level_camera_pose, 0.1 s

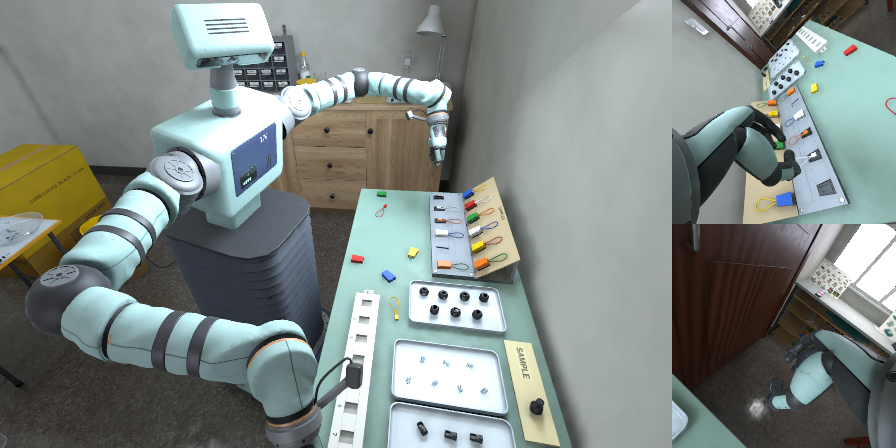R -33 531 112, 28 96 -3, -5 -2 -100, 15, tips 14 20 91, 14 59 91, 5 36 62. L 274 526 949, 0 100 0, -8 0 100, 7, tips 14 -25 91, 15 -54 92, 5 -36 62. Base. Camera 688, -4 62 79, 100 6 0
R492633278528596497495498400015t500500500i500500500m500500500 L568632487500600500492500600007t500500500i500500500m500500500 B500500500

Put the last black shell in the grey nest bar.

R492634275529595492479498402015t500499500 Lt500500499m500500499
